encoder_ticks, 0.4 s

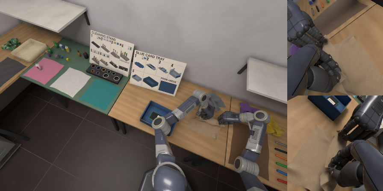R joints 4 56 -5 57 44 -107 -74, 576 -110 105, -1 1 -100, 3 100 1, 0, tips 17 46 122, 23 56 126, 4 53 124, -12 49 122, -28 51 109. L joints 14 66 -52 57 80 -85 -57, 567 25 104, -1 0 -100, -1 100 0, 0, tips 15 -45 121, 21 -57 125, 4 -54 124, -12 -51 122, -28 -53 110. Torso joints 499. Base. Camera 61 334 1004, 48 15 -86, 37 -93 5
2098,2688,1986,2700,2553,828,1210,0,17,46,122,23,56,126,4,53,124,-12,49,122,-28,51,109,2209,2798,1451,2699,2958,1078,1395,0,15,-45,121,21,-57,125,4,-54,124,-12,-51,122,-28,-53,110,499,0,0,2048

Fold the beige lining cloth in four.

2098,2690,1986,2694,2552,832,1206,0,18,61,115,20,41,120,5,48,122,-12,49,122,-28,50,109,2207,2800,1452,2692,2957,1081,1391,0,18,-60,114,20,-44,120,4,-50,122,-12,-51,122,-27,-54,110,499,0,0,2048
